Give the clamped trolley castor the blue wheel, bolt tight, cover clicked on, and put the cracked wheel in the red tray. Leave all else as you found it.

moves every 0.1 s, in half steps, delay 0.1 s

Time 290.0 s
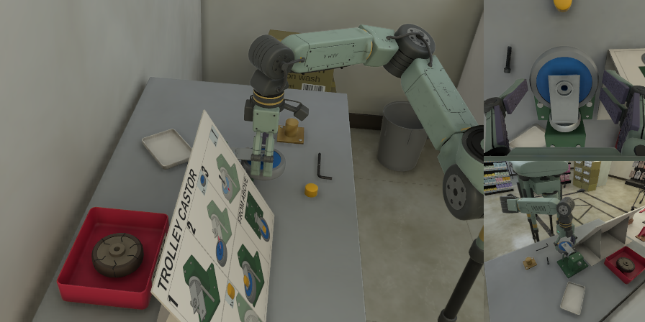C539 R519687478500600500482500402089e599642518

R499472508500550500460
R500474514500560500460
R500474518500566500460
R503476520500568500462e511480493
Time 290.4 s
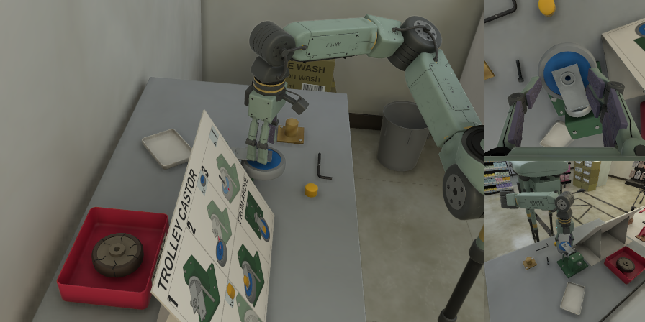C539 R519681481500600500441500419052e601636516

R501478522500566500500e506494499
R501482522500566500500
R501484524500566500500
R501488524500568498500e504502501
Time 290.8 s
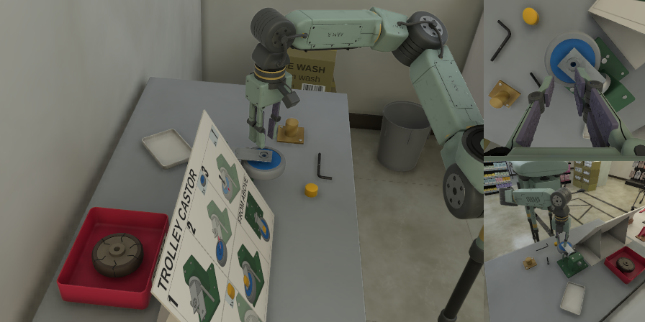C539 R519677486500600500410500456028e603633516

R501490524500568500500e502508504
R501496524500566500500
R501496526500568500500
R501498526500566500500e504504503
